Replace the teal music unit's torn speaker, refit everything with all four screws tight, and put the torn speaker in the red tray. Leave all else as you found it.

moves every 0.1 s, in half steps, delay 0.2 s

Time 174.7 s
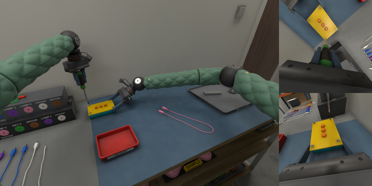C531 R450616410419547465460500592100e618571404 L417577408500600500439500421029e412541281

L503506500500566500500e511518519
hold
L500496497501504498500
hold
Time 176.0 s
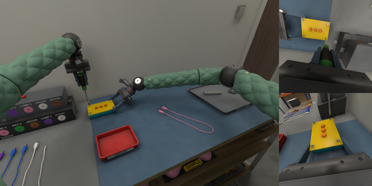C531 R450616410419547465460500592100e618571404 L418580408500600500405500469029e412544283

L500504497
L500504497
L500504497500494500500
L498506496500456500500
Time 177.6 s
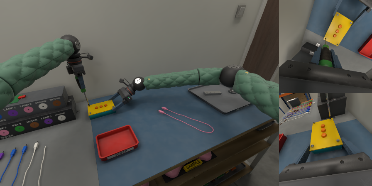C531 R450616410419547465460500592100e618571404 L417581406500600500567500426029e411541280

hold
L500500497502496501500
hold
hold
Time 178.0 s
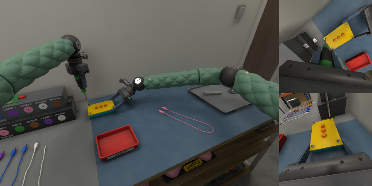C531 R450616410419547465460500592100e618571404 L418581406500600499590499457029e411539280

L501500498499456502500
L504500498499412502500e513500516
L504500498500392503500
L504500498500392503500
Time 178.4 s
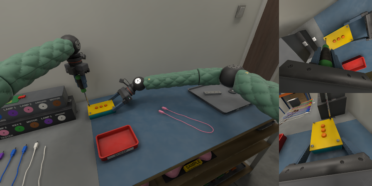C531 R450616410419547465460500592100e618571404 L418581406501600499597499477029e411539279

L503500500500390503500e513500518
L503500500500388503500
L503500500500390503500e515494517
L502500501500390503500
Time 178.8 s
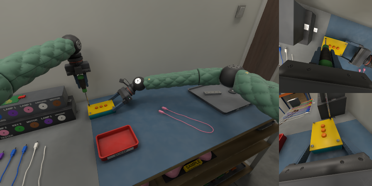C531 R450616410419547465460500592100e618571404 L419581406501600499585499553029e412537279

L502500501500390503500e517494521
L500500503499390502500
L499500502499390502500e518496522
L499500502499388502500
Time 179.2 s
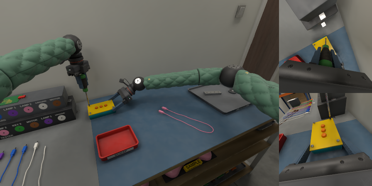C531 R450616410419547465460500592100e618571404 L419581407501600500523500597029e413534279

L497500500500390503500e517494521
L497500500499398502500
L497500500499434502500
hold
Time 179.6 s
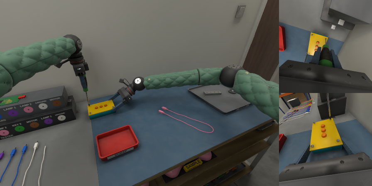C531 R450616410419547465460500592100e618571404 L419581408501600500446500584029e414530280

L500500497500496503500
hold
hold
L501494496500540500500
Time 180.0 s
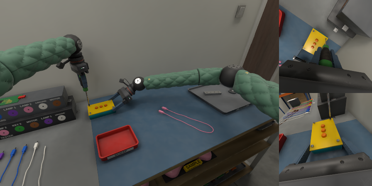C531 R450616410419547465460500592100e618571404 L419581408501600500430500572029e415529280

L505490494500580500500e506518518
L506490492502604501500e503518515
L505490491500614500500e503522515
L499494492500616500500e501532518
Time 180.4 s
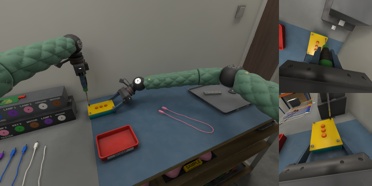C531 R450616410419547465460500592100e618571404 L420581408501600500460500592029e414530280

L499496494500614500500
L498496493500618500500e503526515
L501498493500616500500
L498496493500616500500e505524517
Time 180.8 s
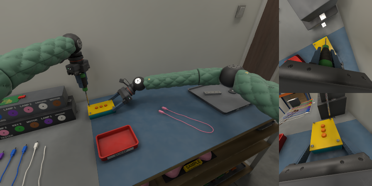C531 R450616410419547465460500592100e618571404 L419580406500600500541500591029e413533279

L497498495500616500500
L495496496500616500500e506522518
L497496498500616500500
L496496499500616500500e508524522
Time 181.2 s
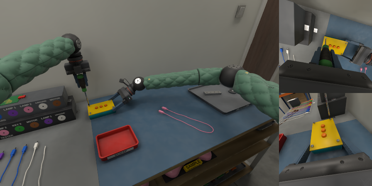C531 R450616410419547465460500592100e618571404 L419580406500600500595500531029e411536279

L496498499500612500500
L496496499500612500500e509520520
L496496499502610501500
L499496502502610501500e509520520
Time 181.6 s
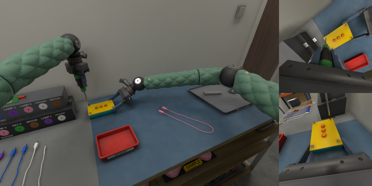C531 R450616410419547465460500592100e618571404 L418580406500600500592500460029e411539279

L499498502500610500500
L499498504500612500500e514514527
L500498503500612500500
L503494502502614501500
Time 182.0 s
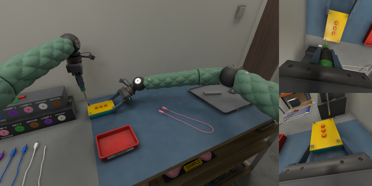C531 R450616410419547465460500592100e618571404 L417580406500600500527500404029e411541280

L503496502500616500500e513522523
L503500502500614500500
L504506501500614500500e511520522
L503508500500560500500
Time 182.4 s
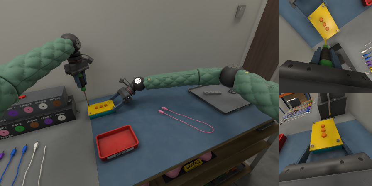C531 R450616410419547465460500592100e618571404 L417580408500600500448500414029e411543281

L500502497500470500500
L497500495500406500500e510502513
L498500493500386500500
L499500492499384502500
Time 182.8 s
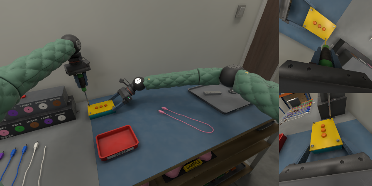C531 R450616410419547465460500592100e618571404 L417581408500600500434500425029e411544282

L501500493499384502500e510500513
L501500493500384500500
L501500493500382500500e508498512
L502500494499386502500
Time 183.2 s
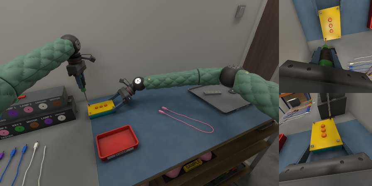C531 R450616410419547465460500592100e618571404 L417581407500600500511500401029e411543281

L504500495499384502500e512500514
L505500494500382500500
L504500495500386500500e510500513
L504500495500386500500
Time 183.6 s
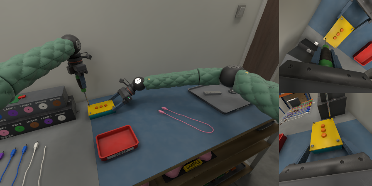C531 R450616410419547465460500592100e618571404 L418581406500600500581500441029e411540280

L505500497500386500500e513494518
L504500498500386500500
L504500498500384500500e514498521
L503500500499384502500
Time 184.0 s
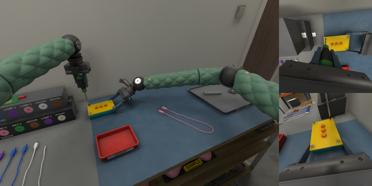C531 R450616410419547465460500592100e618571404 L419581406500600500598500518029e411538279

L503500500500384500500e515496522
L502500501500384500500
L502500501499386502500e517498521
L502500501499386502500
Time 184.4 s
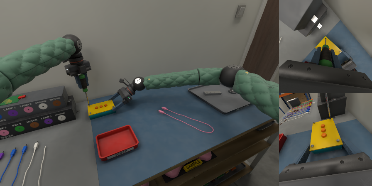C531 R450616410419547465460500592100e618571404 L419581406501600500552499585029e412535279

L502500501499384502500e518494522
L499500502500386500500
L497500500500386500500e518494522
L497500500500412500500
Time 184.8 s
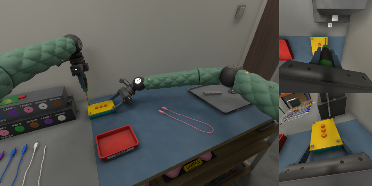C531 R450616410419547465460500592100e618571404 L420581407500600500474500596029e413532280

L500500497499456502500
L500500497
hold
hold
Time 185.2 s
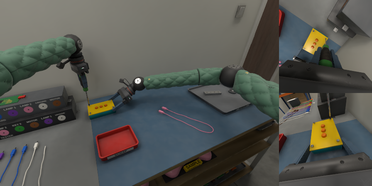C531 R450616410419547465460500592100e618571404 L419581408500600501431500572029e415529280

L501496496500526500500
L504492495499562502500
L505488494500594500500e505522519
L503490492500608500500e503522515
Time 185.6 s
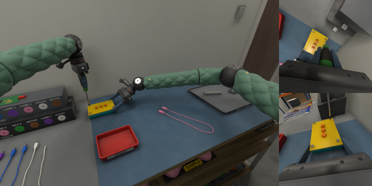C531 R450616410419547465460500592100e618571404 L419581408500600500439500580029e415530280

L502494491500616500500e502524514
L499496492500616500500e502528517
L499496492500618500500
L499496492500618500500e502528517
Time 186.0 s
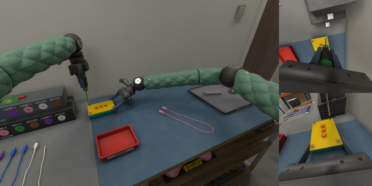C531 R450616410419547465460500592100e618571404 L420580407500600500502500600029e413532279

L498498493500616500500
L497496495500616500500e505524519
L495498496500614500500
L495496496500614500500e508520519
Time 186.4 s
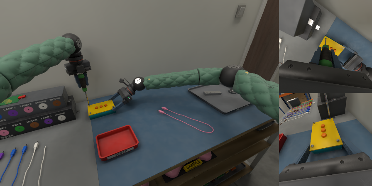C531 R450616410419547465460500592100e618571404 L419580406500600500582500557029e412536279

L495498496500612500500
L496496499500610500500e509520520
L496496499500608500500
L494494501502612501500e509516520
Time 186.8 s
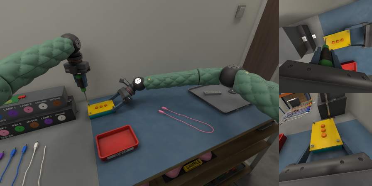C531 R450616410419547465460500592100e618571404 L418580405500600500598500480029e411538279

L496498502502610501500
L498496503500610500500
L499498502500610500500e511520524
L500498503500612500500
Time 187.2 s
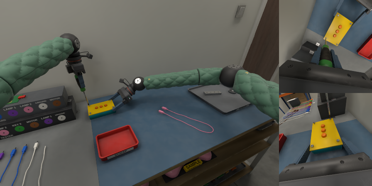C531 R450616410419547465460500592100e618571404 L417580406500600500554500416029e411540279

L502494504502610501500e513518523
L502496504502612501500
L503498502500616500500e514516524
L506506502500616500500
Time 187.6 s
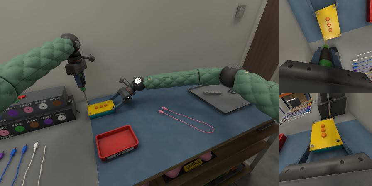C531 R450616410419547465460500592100e618571404 L417580407500600500477500403029e411542281

L506508502500596500500e513518523
L501506498500516500500e511512519
L497500495500434500500
L496500492500392500500e507506511
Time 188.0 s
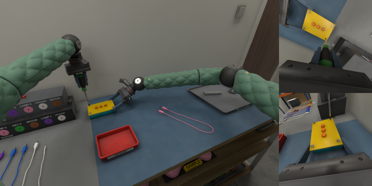C531 R450616410419547465460500592100e618571404 L418581408500600500419500441029e411544282

L496500492499386502500e508504512
L499500492499384502500e508500512
L499500492499384502500
L502500491499382502500e510498510
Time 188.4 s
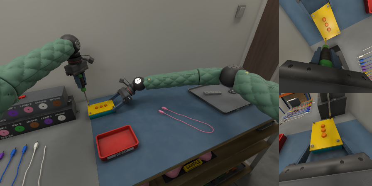C531 R450616410419547465460500592100e618571404 L417581407501600500479500402029e411543281

L502500491499382502500e510498513
L503500492499384502500e510502513
L502500494500386500500e510502516
L504500495500384500500
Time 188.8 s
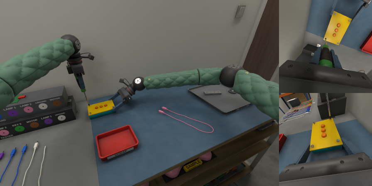C531 R450616410419547465460500592100e618571404 L418581406500600501558501419029e410541280

L504500495500386500500e511502519
L505500497500384500500e512498517
L505500497500386500500
L504500498500384500500e513496518
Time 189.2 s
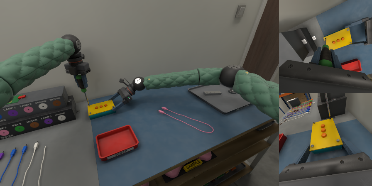C531 R450616410419547465460500592100e618571404 L418581406500600500599500488029e411539279

L503500500498386499500
L504500501500384500500e515496520
L504500501499384502500
L504500501499384502500e517498521
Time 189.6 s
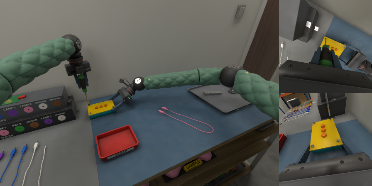C531 R450616410419547465460500592100e618571404 L419581406501600500576499565029e411537279

L502500501500386500500
L500500503500384500500e518496522
L499500502500386500500
L499500502499386502500e518496522
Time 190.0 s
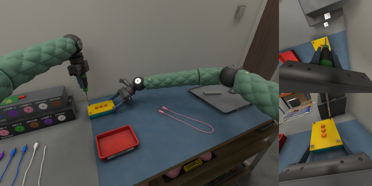C531 R450616410419547465460500592100e618571404 L420581407500600500503500600029e413534279

L497500500500396500500
L497500500500434500500
hold
L500500497500496500500
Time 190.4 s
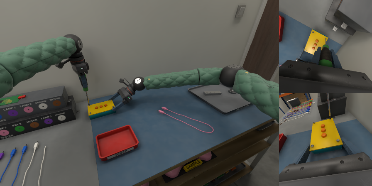C531 R450616410419547465460500592100e618571404 L419581408500600501434500575029e414531280

hold
hold
L502494497500540500500e511512519
L504490495500580500500
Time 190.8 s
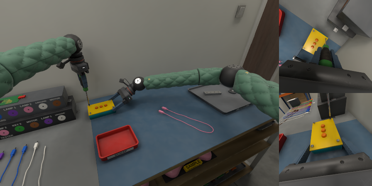C531 R450616410419547465460500592100e618571404 L419581408500600500430500571029e414531280

L503488492500604500500e505522519
L502492491500612500500e502524514
L502494491500616500500e503524515
L499496492500616500500e502528517
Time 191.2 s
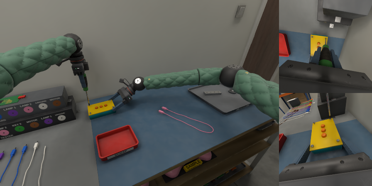C531 R450616410419547465460500592100e618571404 L420580407500600500480500598029e414532280

L499496492500616500500
L498498493500618500500e503524515
L498498493500616500500
L497494495500616500500
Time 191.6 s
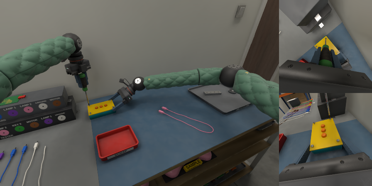C531 R450616410419547465460500592100e618571404 L420580406500600500559500581029e412535279

L495496496500616500500e507524521
L494498498500614500500
L495496496500612500500e508520519
L495498496500612500500
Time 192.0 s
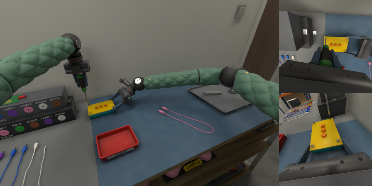C531 R450616410419547465460500592100e618571404 L419580406500600500599500512029e411537279

L496496499502610501500e508518519
L496498502502610501500
L498496503500610500500e513518526
L498498503500612500500
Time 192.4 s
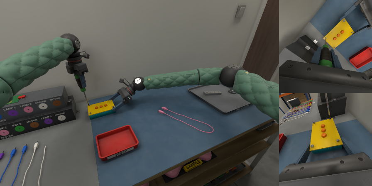C531 R450616410419547465460500592100e618571404 L417580406500600500577500437029e411540279

L498496503500612500500e513518526
L500496503500612500500
L503494502500614500500e514516524
L505498504502614501500
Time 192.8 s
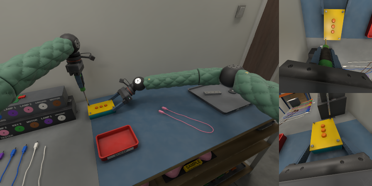C531 R450616410419547465460500592100e618571404 L417580407500600500509500400029e411542280

L505500504502616501500e513518523
L505506504500614500500
L503508500
L500504497500480500500e510510516
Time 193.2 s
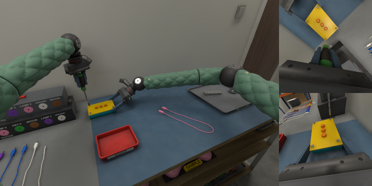C531 R450616410419547465460500592100e618571404 L417580408500600500434500425029e411544282

L495500493500412500500
L496500492500388500500e508498512
L497500490499382502500e508498512
L499500492499382502500e508500512
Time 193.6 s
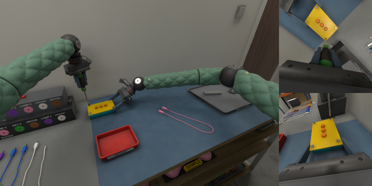C531 R450616410419547465460500592100e618571404 L417581408501600500448501414029e411544282

L501500493499384502500
L502500491499386502500e508504512
L503500492499386502500e510500513
L503500492500384500500e508500512
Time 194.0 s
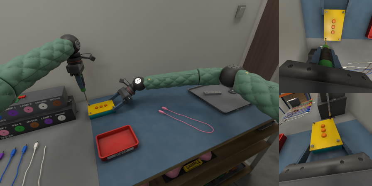C531 R450616410419547465460500592100e618571404 L417581407500600500529500404029e411543280

L504500495500386500500e510502516
L504500495500384500500e512498517
L505500497500382500500
L505500497500382500500e512500517
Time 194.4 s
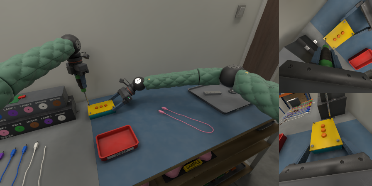C531 R450616410419547465460500592100e618571404 L418581406500600500590500456029e410540279

L504500498500384500500
L504500498500386500500e513498518
L504500498500384500500
L504500501500382500500e515496520
